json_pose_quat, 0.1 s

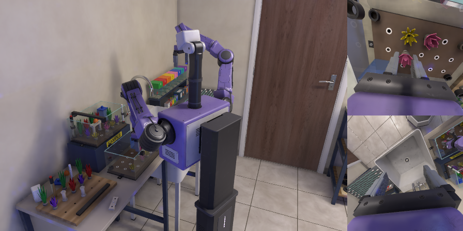R 474 -348 538, 0 0 -100, 0 100 0, 94. L 485 26 56, 0 0 -100, -37 93 0, 34. Base. Camera -699 858 929, 66 -63 -41, -70 -72 -1
{"right": {"position": [0.474, -0.348, 0.538], "rotation": [0.000, 0.000, -1.000, 0.000], "gripper": 0.094}, "left": {"position": [0.485, 0.026, 0.056], "rotation": [0.000, 0.191, -0.982, 0.000], "gripper": 0.034}, "base": [0.000, 0.000, 0.000]}

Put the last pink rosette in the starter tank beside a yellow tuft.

{"right": {"position": [0.473, -0.347, 0.538]}, "left": {"position": [0.486, 0.026, 0.052], "gripper": 0.030}}
